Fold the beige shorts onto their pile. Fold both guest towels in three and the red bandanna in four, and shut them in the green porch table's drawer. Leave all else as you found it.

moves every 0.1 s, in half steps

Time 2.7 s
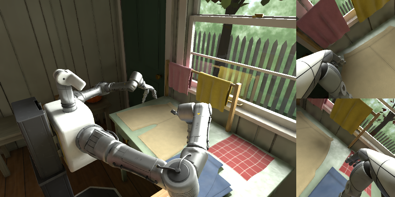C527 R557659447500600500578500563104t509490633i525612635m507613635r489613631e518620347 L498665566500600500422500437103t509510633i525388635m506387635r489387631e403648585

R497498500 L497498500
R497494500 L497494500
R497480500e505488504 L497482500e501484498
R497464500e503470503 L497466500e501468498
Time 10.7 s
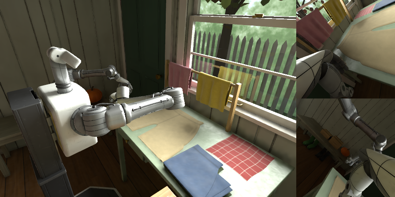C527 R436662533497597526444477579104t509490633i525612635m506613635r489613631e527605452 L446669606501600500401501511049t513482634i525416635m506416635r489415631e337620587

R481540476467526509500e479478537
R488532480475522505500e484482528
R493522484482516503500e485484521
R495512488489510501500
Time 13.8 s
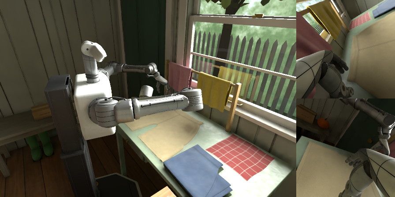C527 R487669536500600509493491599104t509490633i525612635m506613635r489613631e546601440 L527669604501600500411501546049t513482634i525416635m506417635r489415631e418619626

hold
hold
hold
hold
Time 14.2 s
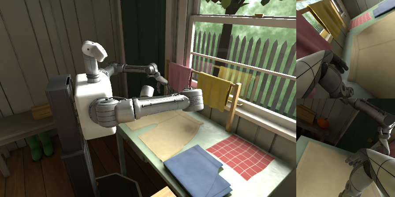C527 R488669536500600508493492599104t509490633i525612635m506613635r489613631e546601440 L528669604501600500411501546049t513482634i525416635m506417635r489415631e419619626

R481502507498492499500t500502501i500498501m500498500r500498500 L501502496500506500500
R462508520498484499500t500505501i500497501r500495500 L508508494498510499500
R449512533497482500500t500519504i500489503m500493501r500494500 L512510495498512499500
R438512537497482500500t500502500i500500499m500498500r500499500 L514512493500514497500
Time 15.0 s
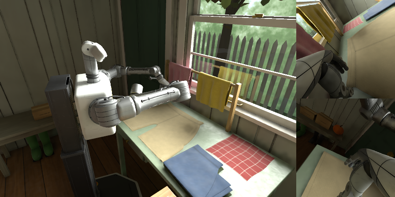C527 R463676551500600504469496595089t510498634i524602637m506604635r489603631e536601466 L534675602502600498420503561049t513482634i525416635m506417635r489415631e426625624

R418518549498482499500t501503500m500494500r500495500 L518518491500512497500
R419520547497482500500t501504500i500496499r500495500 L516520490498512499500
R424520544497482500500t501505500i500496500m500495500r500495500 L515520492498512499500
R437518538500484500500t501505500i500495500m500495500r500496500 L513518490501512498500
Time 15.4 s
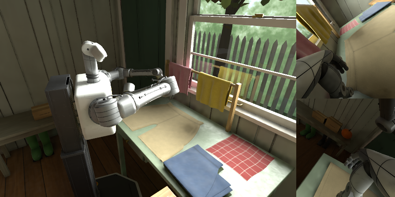C527 R448680561500600501458499591079t511503634i524597635m506598635r489597631e523602483 L537680601503600497426505567049t513482634i525416635m506417635r489415631e431630622

R462510523t501505500e474524528 L506510492501508498500
Rt500507500i500496500e497538503
R497498497502500501500t500501500i500499500m500499500r500499500e506544490
R486504504500494500500t500502500i500497500m500497500r500497500e491520508 L503502497500504500500
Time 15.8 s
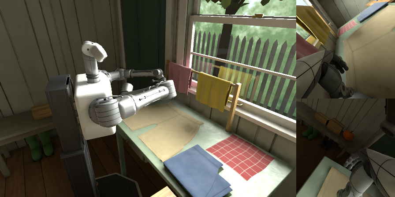C527 R442681564499600501454499589069t512509634i524593635m506594635r489595631e521608486 L538681600503600497428505570049t513482634i525416635m506417635r489415631e433631622

R469512518498486499500t500504500m500499500r500495500e470492530 L505512497498510499500
R470522517498488499500t500501500i501500500r500499500e471498528 L504524495498508499500
R487522510t500502500i501497500m500497500r500498500e484508513 L501520498
R496524499t501503500i500496500m500495500r500497500e495520503 L500522497
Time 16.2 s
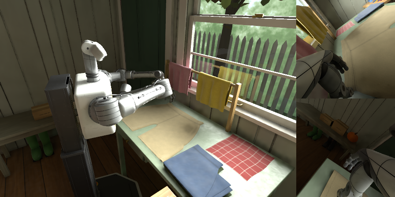C527 R438686567500600500448500585063t512511634i525590635m506591635r489591631e516608491 L539686600504600496432506573049t513482634i525416635m506417635r489415631e435633620

R498524499t501504500i500495500r500495500 L499522494
R497526497t500501500i500499500m501500500r500496500 L498526496
R497520500t501511499i500494500m500497500r500496500 L498520499
R497520500t500502500i500498500m500498500r500498500 L497520497
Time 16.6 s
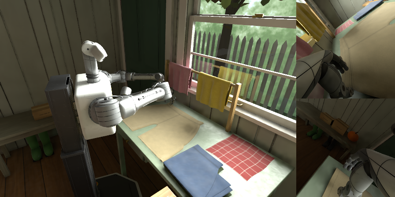C527 R438692567500600500448500586051t513519634i525585635m507587635r489586631e515613491 L539692600504600496432506573049t513482634i525416635m506417635r489415631e435636620

R497516500t500501500m500499500r500498500 L498514499
R498508499t500512499i499492499m500495500 L498508499
R500502497t500501500i500499500m500498500
Rt500498500m500498500
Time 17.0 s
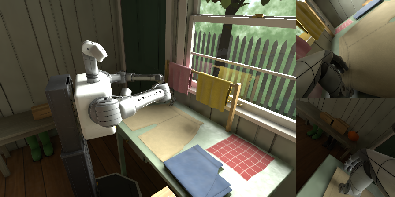C527 R438694568500600500448500586044t514523634i525581635m507584635r489584631e514615491 L539694600504600496432506573049t513482634i525416635m506417635r489415631e435637619

hold
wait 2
L500496497
L501496496
hold
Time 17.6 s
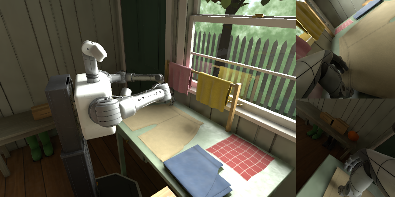C527 R438694568500600500448500586049t513519634i525584635m507584635r489584631e515615491 L539693600504600496432506573049t513482634i525416635m506417635r489415631e435637619

hold
hold
R498502499 L498500499
R498504499 L498504499
R498506496 L498506496
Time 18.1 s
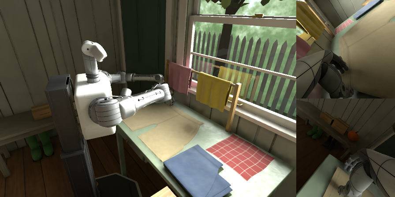C527 R438694568500600500448500586049t513519634i525584635m507584635r489584631e514616491 L539694600504600496432506573049t513482634i525416635m506417635r489415631e435638619

R498508496 L498506496
R500508497 L498506496
R498506499e501516496 L498506499
Re500516497
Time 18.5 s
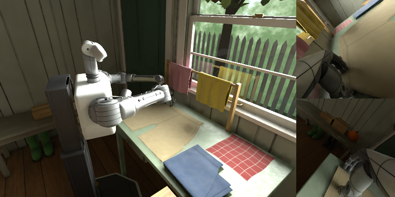C527 R438696568500600500448500586049t513518634i525584635m507584635r489584631e514618490 L539696599504600496432506573049t513482634i525416635m506417635r489415631e436639619

Rt500499500
Rt500499501
hold
R500502497t500501500i500498500m500499500r500498500 Lt500498500i500501500m500501500r500502500
Rt500504500r500496500 L500502497t500496499i500502500r500505500
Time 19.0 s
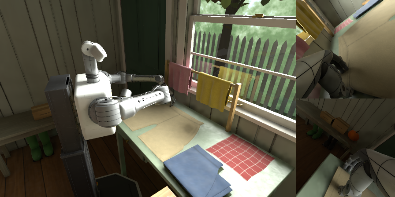C527 R437696568500600500448500586049t513518634i525583635m507584635r489584631e514619490 L539696600504600496431505573049t513482634i525416635m506417635r489416631e436639619

R501504496t501515498i499492499m500496500r500494500 L501502496t501486497i500507499m500503499r500506500
R502502494t502529493i499485497m500492498 Lt502473494i499514498m500507499
Rt504540486i498478494m500488497r500496500 L501500496t504463488i498521495m500512497r500503500
R498502496t503531488i499482495m500488497r500494500 L501498496t503470489i498520495m500512498r500504500
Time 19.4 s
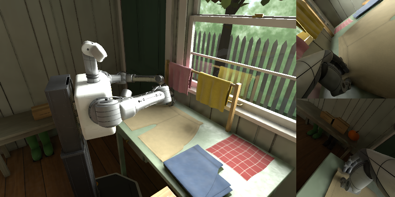C527 R438696567500600500448500586020t517538630i524571633m507577634r489578631e515619490 L540696599504600496432505573022t517462630i524426634m506422634r489422631e436639619

R499500494t500512496i499491498r500493500 Lt500484494m500510498r500507500
Rt498502501i500495500m500496501r500493500 L501498496t498495499i500509498m500507499r500507500
R502498494t498498502i500496500r500494500 L501498496t498498501i500508499m500505500r500506500
Rt498496503i500496500r500494500 L501498496t498500502i500507499r500505500
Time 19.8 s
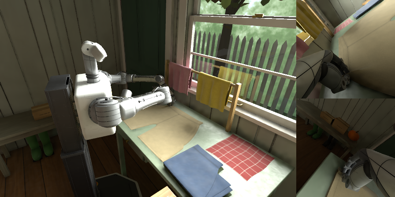C527 R438696567500600500448500586000t519550628i524565633m507567633r489569631e515619489 L540696599504600496432506573002t519450628i524433634m507430634r489430631e436639618

R499500494t498495503i500497500m500499501r500495500 L501500496t498500502m500504500r500504500
R499500494t498496503i500498500 L501500496t499499500m500504500r500504500
R502500494t499499501i500498500m500498500r500497500 L501498496t499496499i500505499m500504500r500503500
R502500494t499504499i500496499m500497500 L502498494t499494498i499505499r500503500
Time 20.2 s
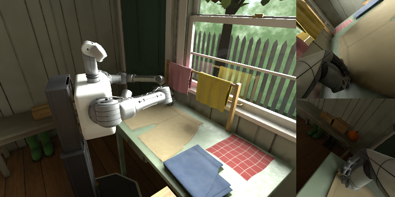C527 R439696566500600500448500586003t518545631i524562633m507566634r489564631e516619489 L541696598504600496432506573002t518454630i524437633m507434634r489435631e437639618

Rt500508497i500494498m500496499r500498500 L502500494t500490496i499507498m500504498
R501500496t501516493i499490496m500494498 L502500494t501482492i498512496m500507497r500502500
R499500494t501520491i498487496m500494498r500498500 Lt502478489i498514494m499508497
R499500494t503526486i497483493m499492497 L501500496t503474486i498517493m499509497
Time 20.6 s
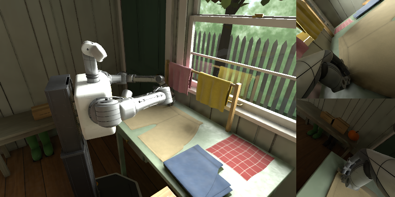C527 R439696565500600500448500586000t518547631i524561634m507562633r489562631e516620488 L541696598504600496432506573000t518453631i524437634m507436634r489438631e437639618

R501500496t503527485i497482492m499492497 L502500494t503473485i498519492m499509496r500501500
R502500494t503529484i498481492m499492497r500498500 L502500494t503472485m500509496r500502500
Rt503528484i499480491 Lt503472485i498520492
Rt503529484i498479491m500493497r500498500 L501500496t503472484m500510496r500502500
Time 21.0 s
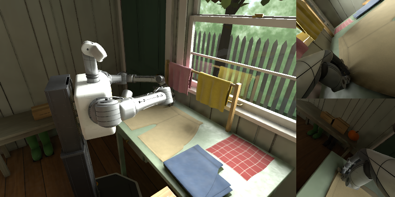C527 R440696565500600500448500586000t519550630i528559634m505559632r489559631e517619488 L541696597504600496432506573000t519452630i525437634m506437634r489439631e438639618

Rt503527485i493481492r500498500 Lt503472484i497521491
Rt503527485i490485494m500492497r500498500 Lt503471484m500511496
Rt503528484i491484493m500491497r500498500 Lt503471484r500501500
Rt503528484i493481491r500498500 Lt503471484m499511496r500502500
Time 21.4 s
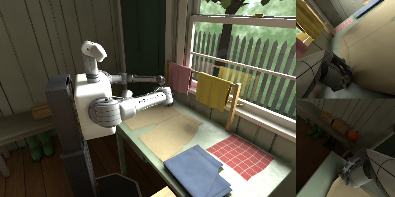C527 R439696565500600500448500586000t519551630i526560635m506559633r489558632e517619488 L542696597504600496432506573000t519451630i529440634m507438634r489441631e438640618

Rt503528484i496477489m500491496 Lt503471484
Rt503528484m500490496r500498500 Lt503471484i492519492
Rt503528484i493478490 Lt503470484m500511495r500501500
Rt503528483i495477489 Lt503470483i492520491
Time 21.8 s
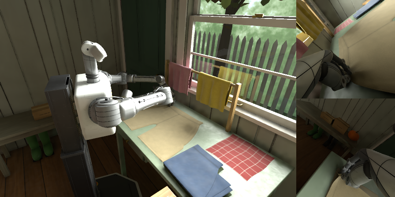C527 R439696565500600500448500586000t519552631i526560635m506558634r489556632e517619488 L541696597504600496432506573000t519450631i529439635m506439635r489442631e438640618

Rt503529483i495477489 Lt503470483i493522491m500512495r500501500
Rt503529483m499490495r500499499 Lt503470483i495524490r500501500
Rt503529483 Lt503470483i500526488
Rt503529483 Lt503470483i502526488r500501500
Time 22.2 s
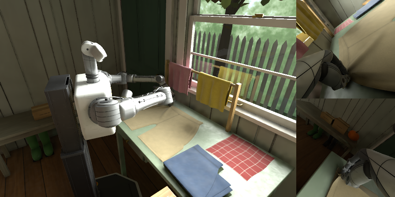C527 R439696565500600500448500586000t519552631i525560636m505558634r489555631e517619488 L542695597504600496432506573000t519450631i520436636m506440634r489444631e438639618

Rt503529483 Lt503470483m500511495
R500504497t503529483 Lt503470483i497526488r500501500
Rt503529482 Lt503470482m500512494
R501498496t503529482 L500500497t504470482
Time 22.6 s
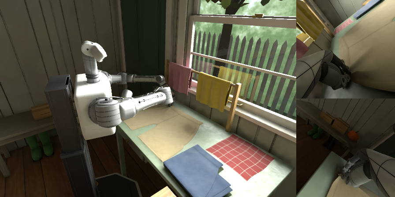C527 R439696565500600500448500586000t519552631i525560636m505558634r489555631e517619488 L542695597504600496432506573000t519449631i527438636m506439635r489445632e438639618

R505486491t503529483i495476488 L502494494t504470482
R507470485t503529483 L503484490t504470482m499513494r500501500
R510458482t503529483 L506476487t504470482
R509450479t503529483 L506468487t504470482
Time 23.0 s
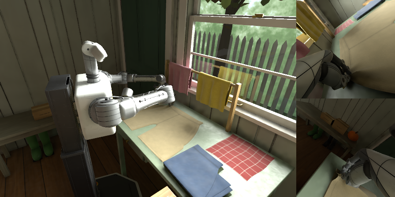C527 R441690562500600500448500586000t519552631i526560636m505558634r489555631e520615486 L543693596504600496432506573000t519449631i528438636m507439635r489445632e438638618

R511446478t503529482 L506466487t504470482
R512444476t503529482m500489495 L507464485t504470482
R513442475t503529482 L507464485t504470482
R515440473t503529483 L508464484t504470482
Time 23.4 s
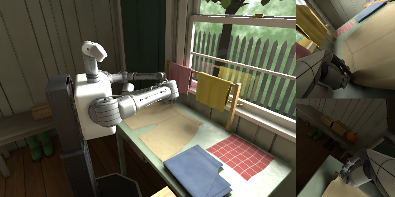C527 R444680558500600501448499586000t519552631i526561636m505558634r489555631e524606482 L544687593504600496432505573000t519449631i528438636m507439635r489445632e440636619

R514442470t503529483r500499500 L508464484t504470482
R517442467t503529483e516442474 L508464481502500501500t504470482
R522444461500500500500t503529482e524442462 L512466476t504470482e523482498
R527442455502500501500t503529482 L516464472502500501500t504470482
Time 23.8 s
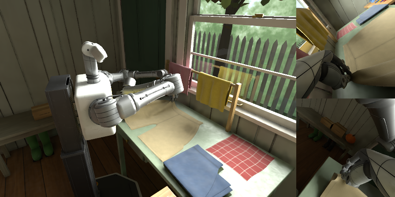C527 R447668552500600501448499586000t519552631i526561636m505558634r489554631e529594475 L546680590503600497432505573000t519449631i528438636m507439635r489445632e443633619

R529440449502500501500t503529482 L518462469503500503500t504470482
R532440446502500501500t503529482 L518466466503500503500t504470482
R533442444502500501500t503529482 L520464467503500503500t504470482
R533444442502500501500t503529482 L518466466t504470482
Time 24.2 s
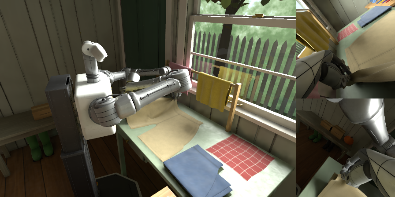C527 R456653540499600503448497586000t519552631i526561636m505558634r489554631e536584462 L551671583501600499431502573000t519449631i528438636m507439635r489446632e449629617

R533450442502500501500t503529482 L518468466503500503500t504470482
R535458443503500503500t503529482 L518472466505500504500t504470482
R538466438505500504500t503529482 L522478464506500505500t504470482
R537476440506500505500t503529482e502430410 L522484464506500505500t504469482
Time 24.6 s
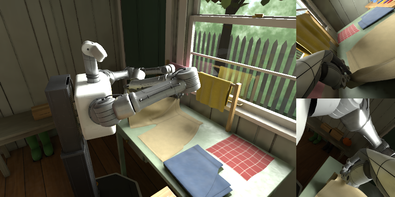C527 R463644528497600507449493585000t519552631i526561636m505557634r489554631e541577443 L555666576498600502431497573000t519449631i528439636m507440635r489446631e457627615

R535482446507500504500t503529482e457350427 L521488465507500504500t504469482
R529482449505500504500t503529482e438340440 L516488469507500504500t504470482
R529482443503498505500t503529482e453394435 L516488469506500505500t504470482
R536484439506498505500t503529482e477448421 L521486465508500506500t504470482
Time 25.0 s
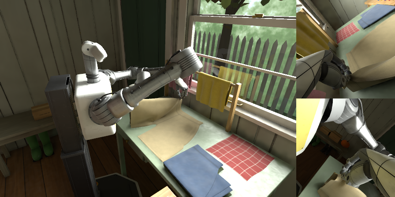C527 R470640517494599512449487585000t519552631i526561636m505557634r489554631e533551428 L559664570494600507432491573000t519449631i528438636m507439635r489446631e465625611

R537486440506500505500t503529482e491482417 L522490464508500506500t504470482
R531490448505500507500t503529482e500504425 L518492469508500506500t504470482
R517492467503500505500t503529482 L508492481506500505500t504470482
Rt503529482 L501494493t504470482
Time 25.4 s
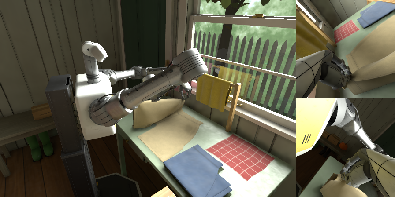C527 R477637507490598517449480584000t519552631i526561636m505557634r489554631e532550412 L564662564489599512432484572000t519449631i528438636m507439635r489446631e472623606

Rt503529482 Lt504470482
Rt503529482 Lt504470482
R498500499t503529482 Lt504470482
Rt503529482 Lt504470482
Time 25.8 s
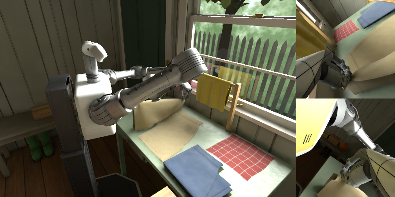C527 R477638507490598516449481584000t519552631i526561636m505557634r489554631e532550412 L563662564489599512432484572000t519449631i528438636m507439635r489446631e472623606

Rt503529482 Lt504470482
R500500497t503529482 L498500496t504470482
Rt503529482 Lt504470482
Rt503529482 Lt504470482
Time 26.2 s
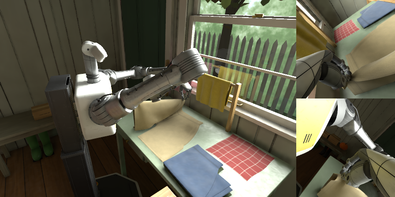C527 R477638507490598516449481584000t519552631i526561636m505557634r489554631e532550412 L563662564489599512432484572000t519449631i528438636m507439635r489446631e473623606

Rt503529482 Lt504470482
Rt503529482 Lt504470482
Rt503529482 Lt504470482
Rt503529482 Lt504470482
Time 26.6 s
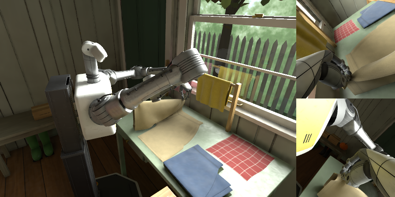C527 R477638507490598516449481584000t519552631i526561636m505557634r489554631e532550412 L563662564489599512432484572000t519449631i528438636m507439635r489446631e473623606

Rt503529482 Lt504470482
Rt503529482 Lt504470482
Rt503529482 Lt504470482
Rt503529482 Lt504470482
Rt503529482 Lt504470482
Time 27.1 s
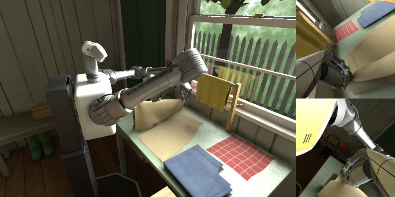C527 R477638507490598516449481584000t519552631i526561636m505557634r489554631e532550412 L563662564489599512432484572000t519449631i528438636m507439635r489446631e473623606

Rt503529482 Lt504470482
Rt503529482 Lt504470482
Rt503529482 Lt504470482
Rt503529482 Lt504470482
Rt503529482 Lt504470482
Rt503529482 Lt504470482
Rt503529482 Lt504470482
Rt503529482 Lt504470482
Rt503529482 Lt504470482
Rt503529482 Lt504470482
Rt503529482 Lt504470482
Rt503529482 Lt504470482
R498498496t503529482 Lt504470482
R508498481504500501500t503529482 L505498488505500504500t504470482
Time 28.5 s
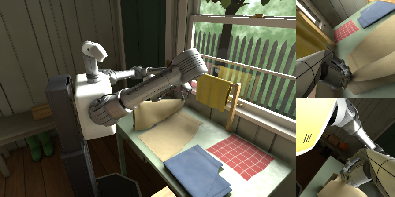C527 R477638507490598516449481584000t519552631i526561636m505557634r489554631e532550412 L563662564489599512432484572000t519449631i528438636m507439635r489446631e473623606

R523502457509500505500t503529482 L516498472509500508500t504470482
R543506429512500507500t503529482 L528498453512500510500t504470482
R554508410512500507500t503529482e492562360 L536498441512500510500t504470482
R557508404512500507500t503529482e477572350 L536498439512500510500t504470482
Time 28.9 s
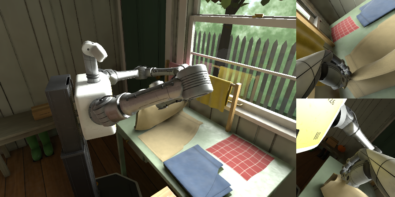C527 R486639494486596525451472582000t519552631i526561636m505557634r489554631e533560389 L569663556482597519434474570000t519449631i528438636m507439635r489446631e483621598

R558512405510500506500t503529482e461576356 L534498440512500510500t504470482
R553524411509498508500t503529482e456576375 L532506446512500510500t504470482
R549542419509498508500t503529482 L530518452512500510500t504470482
R547560425511500509500t503529482 L527532458512500510500t504470482
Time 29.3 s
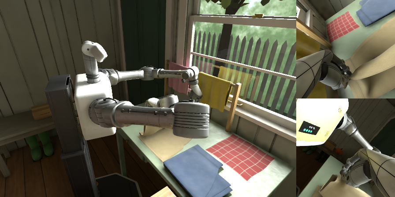C527 R498644475481592533452462579000t519552631i526561636m505557634r489554631e523577360 L576665544473592527437462567000t519449631i528438636m507439635r489446631e495618583

R547570428511500509500t503529482 L526538459512500507500t504470482
R544576432512500507500t503529482 L525540461512500507500t504470482
R540576437512500507500t503529482 L521542465511500509500t504470482
R532572449508500506500t503529482 L517540470509500508500t504470482
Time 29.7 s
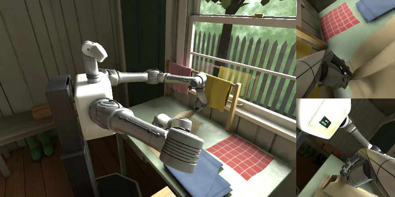C527 R506658462476588541454452575000t519552631i526561636m505557634r489554631e515591348 L581672537467588534440453564000t519449631i528438636m507439635r489446631e504619568

R524570462505500504500t503529482 L512540476507502504500t504470482
R517568473503500503500t503529482 L510538482506502502500t504470482
R515570473504500501500t503529482 L507538485504500501500t504470482
R513568475504500501500t503529482 L507536485504500501500t504470482
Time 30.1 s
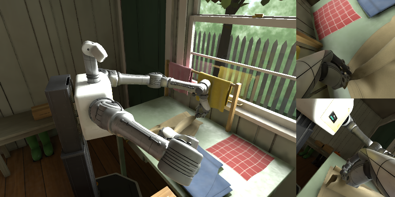C527 R512675453472584546456446572000t519552631i526561636m505557634r489554631e515600346 L585682531463585539442447562000t519449631i528438636m507439635r489446631e507622556

R512564476503500503500t503529482e514534512 L507534485506500502500t504470482
R511554481503500503500t503529482 L506530487505500504500t504470482
R509544486503500503500t503529482 L505524491503500503500t504470482
R503528490502500501500t503529482 L501516496t504470482
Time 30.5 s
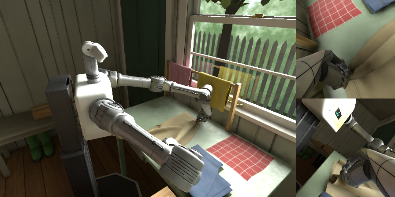C527 R515687449471582549457443570000t519552631i526561636m505557634r489554631e517607348 L587689529461582541444443560000t519449631i528438636m507439635r489446631e510623544

R500512497t503529482 Lt504470482
R497500500t503529482 L494498501501502498500t504470482
Rt503529482 Lt504470482
Rt503529482 L494498501t504470482
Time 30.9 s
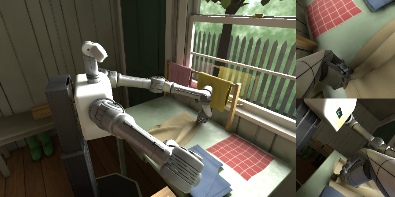C527 R516689448470582549457443570000t519552631i526561636m505557634r489554631e517608348 L587690528461582542444443560000t519449631i528438636m507439635r489446631e510624543

Rt503529482 Lt504470482
Rt503529482 L493498502t504470482
R496498505t503529482 L491496505t504470482
Rt503529482 L489498507t504470482
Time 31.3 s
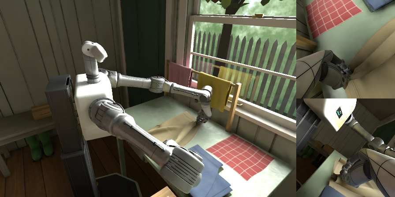C527 R515689448470582549457443570000t519552631i526561636m505557634r489554631e517608348 L587690529461582542444443560000t519449631i528438636m507439635r489446631e509624544

R496496505t503529482 Lt504470482
Rt503529482 Lt504470482
Rt503529482 Lt504470482
Rt503529482 Lt504470482
Rt503529482 Lt504470482
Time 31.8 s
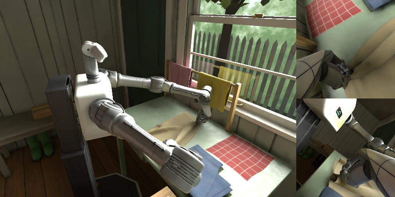C527 R515689449470582549457443570000t519552631i526561636m505557634r489554631e517608348 L586691529461582542444443560000t519449631i528438636m507439635r489446631e509624545

Rt503529482 L495496503t504470482
R491484511498500499500t503529482 L492488506498500499500t504470482
R485466521495500496500t503529482 L488480511497500497500t504470482
R479450532493500496500t503529482 L483472517495500496500t504470482
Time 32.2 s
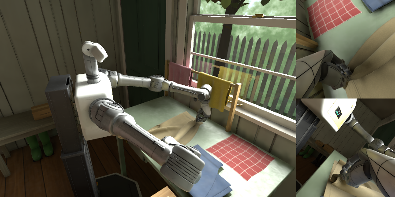C527 R514685451472584547457445572000t519552631i526561636m505557634r489554631e517606348 L586688530462583541443444560000t519449631i528438636m507439635r489446631e509624549

R475440536493500496500t503529482 L482468522494500495500t504470482e489490554
R471432541494500495500t503529482 L481466523494500495500t504470482
R470428542494500495500t503529482 L480462525495498496500t504470482
R467426546493500496500t503529482 L480460525494498498500t504470482
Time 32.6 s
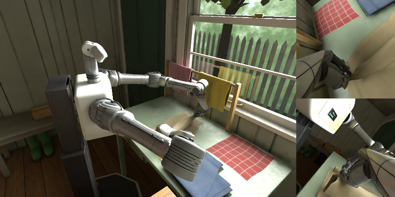C527 R508671460475587542455451575000t519552631i526561636m505557634r489554631e518598349 L582681535465586538441449562000t519449631i528438636m507439635r489446631e505622563

R466424550493500496500t503529482 L480458527493500496500t504470482
R466426550495500496500t503529482 L480460527494500495500t504470482
R466430550495500496500t503529482 L481462529495500496500t504470482
R462436555493500496500t503529482 L477466530494500498500t504470482
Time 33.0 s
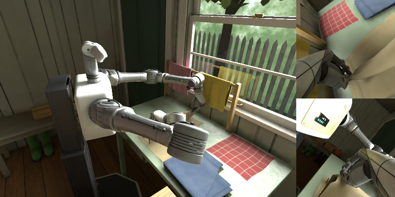C527 R502657469477590538453456577000t519552631i526561636m505557634r489554631e522589354 L579674540468588535439453564000t519449631i528438636m507440635r489446631e501620574

R460440560491500495500t503529482 L475466534493500496500t504470482
R455440567492500494500t503529482 L474468538492500494500t504470482
R451438571492500494500t503529482 L472466539492500494500t504470482
R450440573492500494500t503529482 L471466541494500495500t504470482
